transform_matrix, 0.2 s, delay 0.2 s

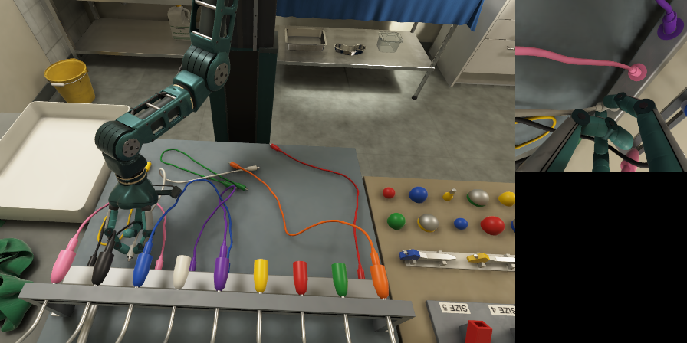R 527 -198 908, 74 0 -67, 67 0 74, 21, tips 0 30 106, 11 6 149, -13 7 150. Base. Camera 780 67 1526, -61 0 -79, -3 100 3
matrix: 0.001 0.667 0.745 0.527 1.000 -0.001 0.000 -0.198 0.001 0.745 -0.667 0.908; gripper: 0.021; thumb: 0.000 0.030 0.106; index: 0.011 0.006 0.149; middle: -0.013 0.007 0.150
base: 0.000 0.000 0.000

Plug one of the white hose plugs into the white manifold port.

matrix: 0.003 0.669 0.743 0.531 1.000 -0.002 -0.002 -0.206 0.000 0.743 -0.669 0.907; gripper: 0.006; index: -0.009 -0.005 0.135; middle: 0.008 -0.005 0.136
